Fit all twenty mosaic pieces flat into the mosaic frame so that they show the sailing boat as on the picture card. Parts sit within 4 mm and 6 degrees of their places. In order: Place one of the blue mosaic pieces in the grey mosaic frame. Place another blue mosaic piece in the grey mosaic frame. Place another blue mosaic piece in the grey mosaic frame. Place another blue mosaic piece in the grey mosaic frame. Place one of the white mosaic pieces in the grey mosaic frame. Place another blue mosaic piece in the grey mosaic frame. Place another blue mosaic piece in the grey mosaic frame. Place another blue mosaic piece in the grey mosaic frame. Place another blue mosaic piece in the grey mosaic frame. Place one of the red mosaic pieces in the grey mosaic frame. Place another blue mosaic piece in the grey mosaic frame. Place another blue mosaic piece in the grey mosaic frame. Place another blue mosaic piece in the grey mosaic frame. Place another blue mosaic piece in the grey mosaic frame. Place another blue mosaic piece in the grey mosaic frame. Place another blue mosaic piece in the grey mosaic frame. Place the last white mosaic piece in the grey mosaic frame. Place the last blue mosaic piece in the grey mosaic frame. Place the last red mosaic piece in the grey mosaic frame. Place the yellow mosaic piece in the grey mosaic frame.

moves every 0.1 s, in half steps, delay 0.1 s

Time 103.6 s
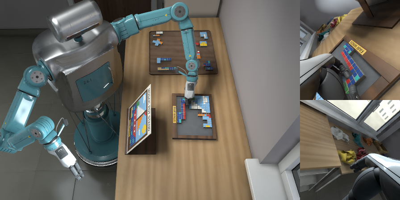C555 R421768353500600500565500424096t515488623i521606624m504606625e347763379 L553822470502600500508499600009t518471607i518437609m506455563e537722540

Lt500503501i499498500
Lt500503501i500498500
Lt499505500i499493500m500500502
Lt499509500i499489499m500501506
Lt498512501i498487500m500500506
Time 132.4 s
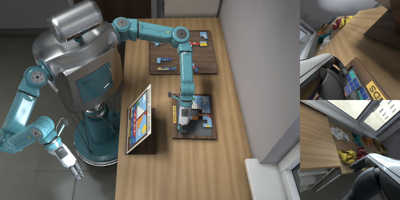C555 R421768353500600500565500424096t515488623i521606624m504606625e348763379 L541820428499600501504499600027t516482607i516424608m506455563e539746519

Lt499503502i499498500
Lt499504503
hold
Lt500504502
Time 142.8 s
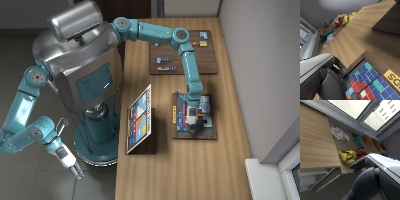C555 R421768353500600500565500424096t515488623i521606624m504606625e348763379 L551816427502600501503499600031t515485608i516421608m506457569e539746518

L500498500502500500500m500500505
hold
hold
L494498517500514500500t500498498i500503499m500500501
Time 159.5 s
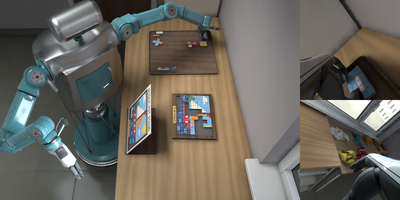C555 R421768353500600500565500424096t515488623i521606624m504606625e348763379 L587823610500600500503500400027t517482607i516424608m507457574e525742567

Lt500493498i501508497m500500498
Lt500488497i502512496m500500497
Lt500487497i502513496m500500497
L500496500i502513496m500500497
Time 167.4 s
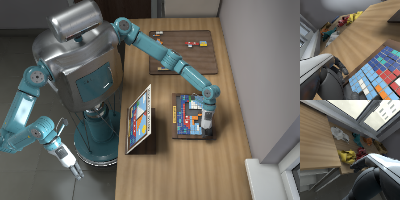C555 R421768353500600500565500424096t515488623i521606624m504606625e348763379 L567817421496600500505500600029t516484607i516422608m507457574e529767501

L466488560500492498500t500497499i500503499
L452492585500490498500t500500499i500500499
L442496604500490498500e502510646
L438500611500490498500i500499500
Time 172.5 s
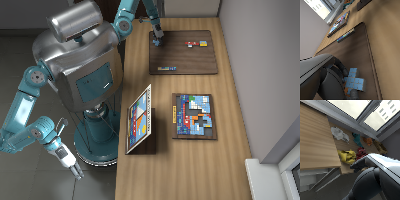C555 R421768353500600500565500424096t515488623i521606624m504606625e348763379 L513823592500600500451500587021t517479606i517429607m507457572e483712592

L500460500m500500497
L504446493500498500500m500500497
L513454478500490500500m500500497
L529470455498480500500t501494498i501506498m500500497
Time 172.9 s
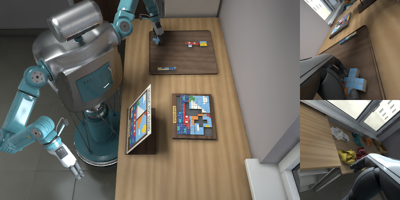C555 R421768353500600500565500424096t515488623i521606624m504606625e348763379 L513815591500600501450499587021t516479607i517429608m507457568e482704590

L549480429498470500500t501493498i501507498m500500497
L561488405500464500500i501508497m500500497
L565494394500462500500t500491497i501509497m500499498
L564498387498462500500t501490497i502510496m500499498
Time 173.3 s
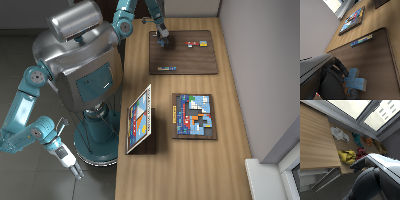C555 R421768353500600500565500424096t515488623i521606624m504606625e348763379 L524812575500600501432499573021t517479607i517429608m507457565e481699588

L563500387498462500500
L559500384500460500500m500499499
L555498383500460500500e469638546
L553498383500462498500e513650525
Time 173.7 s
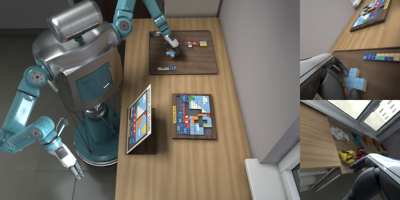C555 R421768353500600500565500424096t515488623i521606624m504606625e348763379 L537812550499600500414499551021t517479607i517429608m507455563e475718596

L553500383500462498500
L552498380500460498500
L550498380500460498500
L546496379500460498500
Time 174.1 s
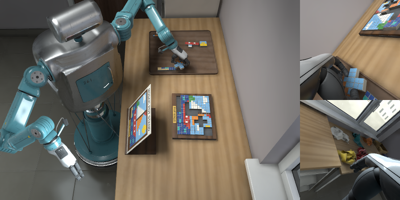C555 R421768353500600500565500424096t515488623i521606624m504606625e348763379 L548812525499600500403500525022t517479607i517429608m507455563e496740591

L543496381502460498500e672488383
L540498378502462500500e660466356
L535502373500462500500e633470339
L531500372498462500500
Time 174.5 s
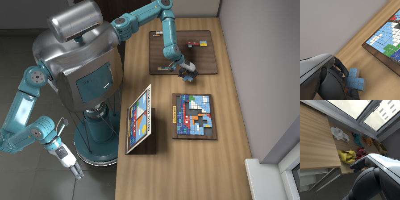C555 R421768353500600500565500424096t515488623i521606624m504606625e348763379 L557812500500600501400500497022t517479607i517429608m507455563e528736563

L529500371500460500500
L527498371500460500500
L523498370500462498500
L521502369500464498500
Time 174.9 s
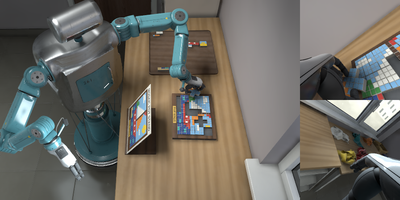C555 R421768353500600500565500424096t515488623i521606624m504606625e348763379 L563812473500600500405500468022t517479607i517429608m507455563e540735528

L517506369498462500500e489514342
L514512376498462500500e472520350
L513516390498464498500e458530359
L509518416500472498500
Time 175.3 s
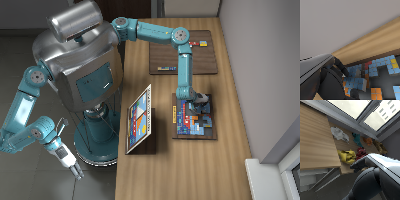C555 R421768353500600500565500424096t515488623i521606624m504606625e348763379 L567814446499600500418500443022t517479607i517429608m507455563e535740495

L505514444500482498500
L503510470498490498500
hold
hold
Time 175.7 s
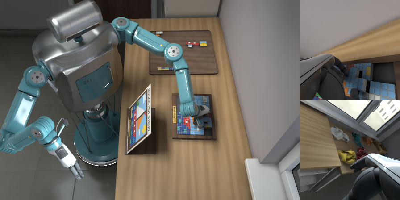C555 R421768353500600500565500424096t515488623i521606624m504606625e348763379 L567816436500600500426500433022t517479607i517429608m507455563e529744484

hold
L502498500500500500500
hold
hold
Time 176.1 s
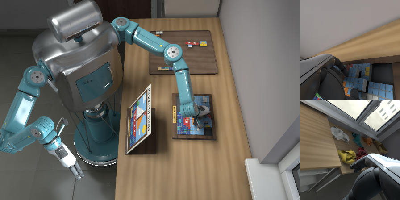C555 R421768353500600500565500424096t515488623i521606624m504606625e348763379 L568816436500600500426500433022t517479607i517429608m507455563e529744484

L495498505507500506500
L488496509512502511500
L485496513515502514500
L485496513515502514500
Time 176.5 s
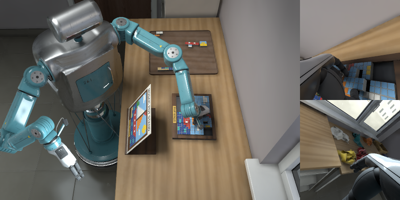C555 R421768353500600500565500424096t515488623i521606624m504606625e348763379 L566816437495600506425500433022t517479607i517429608m507455563e528744483

L487496513515500514500
L487496513515500514500
L487496513515502514500
L487498511514502511500
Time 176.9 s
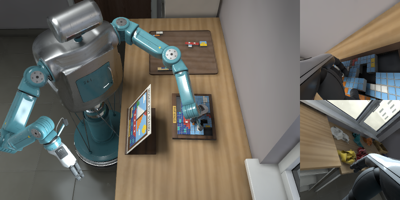C555 R421768353500600500565500424096t515488623i521606624m504606625e348763379 L562815440485597517425500434022t517479607i517429608m507455563e526745480

L492500508508500508500
L497504503
L500506500502500500500
L500510498
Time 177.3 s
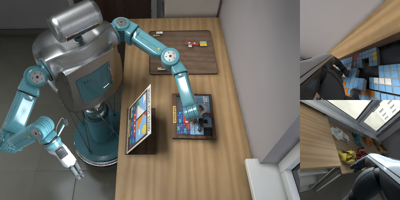C555 R421768353500600500565500424096t515488623i521606624m504606625e348763379 L561815442480596522425499434022t517479607i517429608m507455563e525746479

hold
L500502498
L499500496
L499500494
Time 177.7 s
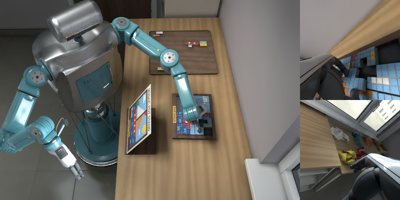C555 R421768353500600500565500424096t515488623i521606624m504606625e348763379 L561816442480596522425500434022t517479607i517429608m507455563e524746478

hold
L500498498
L500492500
L502488500498500500500
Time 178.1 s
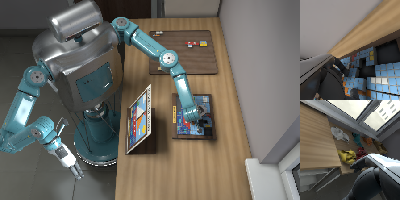C555 R421768353500600500565500424096t515488623i521606624m504606625e348763379 L561816441480596522425500434022t517479607i517429608m507455563e524746477

L505492497493500494500
L510500494488500489500
L512504491485500486500
L513504489485500486500
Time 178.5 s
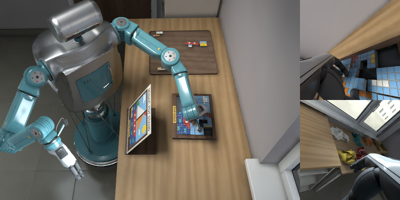C555 R421768353500600500565500424096t515488623i521606624m504606625e348763379 L563815440486598517425500434022t517479607i517429608m507455563e527745481

L513504489485500486500
L513504489483500486500e513490515
L513504489483500484500
L513504489485500486500
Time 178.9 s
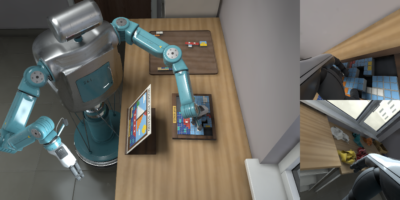C555 R421768353500600500565500424096t515488623i521606624m504606625e348763379 L566816437496600505425500434022t517479607i517429608m507455563e529743484

L508504494492500492500
L502502498497500497500t499490496
L500500500
hold
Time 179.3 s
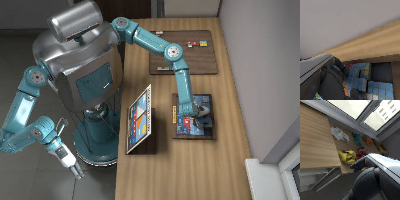C555 R421768353500600500565500424096t515488623i521606624m504606625e348763379 L567817436501600499425501434022t517479607i517429608m507455563e530743485

hold
L500500500500498500500
L502500500500498498500
L502504502500498498500
